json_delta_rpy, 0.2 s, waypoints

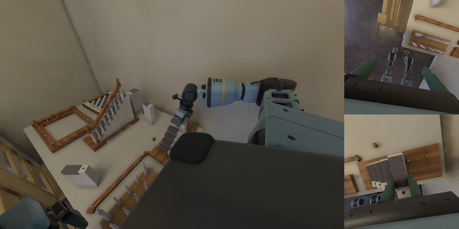R 381 -517 154, 20 2 -98, -2 -100 -2, 31. L 320 47 302, 0 0 -100, 2 -100 0, 110. Base. Head -57 38. Camera 146 -72 607, 43 -66 -62, -84 -55 0

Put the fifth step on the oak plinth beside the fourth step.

{"right": {"position": {"x": -0.3, "y": 0.2, "z": -3.3}, "rotation": {"roll": 0.0, "pitch": -0.1, "yaw": 0.1}, "grip": 0.00}, "left": {"position": {"x": -0.2, "y": 0.2, "z": 0.0}}}
